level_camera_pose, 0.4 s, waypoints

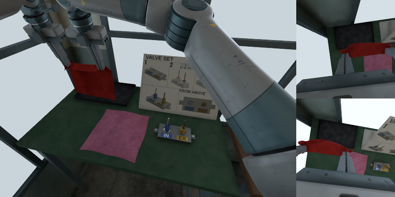R -208 268 525, 4 98 21, 98 0 -19, 3. L -377 268 560, 4 98 21, 98 0 -19, 2. Base. Head -13 41. Camera 533, 0 65 76, 100 0 0
R448567381504598521598500481003 L406567390504598521598500481002 B500500500 E500500

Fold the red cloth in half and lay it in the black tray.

R448571384504597523598500481004 L406571393504597523598500481000
